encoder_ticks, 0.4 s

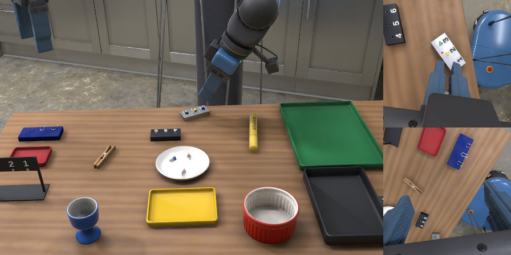R joints -11 33 79 0 -107 -137, 621 -110 232, 7 1 -100, -53 -85 -5, 94. L joints 10 0 91 28 -95 -96, 435 172 69, 2 -47 -88, -100 -5 0, 10. Torso joints 845. Camera 1246 491 547, -76 -34 -55, -39 92 -3
1923,2419,2945,2049,825,491,94,2160,2048,3086,2366,973,958,10,845

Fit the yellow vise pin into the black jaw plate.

1922,2419,2945,2049,825,491,94,2115,2049,3048,2367,1027,981,10,845
